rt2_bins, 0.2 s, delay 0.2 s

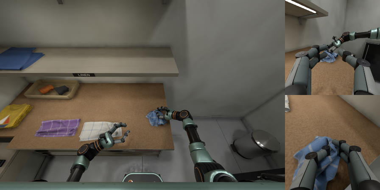R 574 -117 855, 50 66 -56, 86 -47 22, 0, tips 0 -4 146, 12 6 147, -12 7 148. L 385 102 975, 52 -85 10, -85 -53 0, 28, tips 0 23 145, 12 -22 146, -12 -22 146. Base. Head 0 50. Camera 129 0 1593, 64 0 -77, 0 -100 0

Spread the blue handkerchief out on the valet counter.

0 135 128 123 128 128 127 255 128 128 128 128 128 128 128 128 128 128 128 128 128 128 128 198 128 128 128 128 128 128 128 128 128 128 128 128 128 128
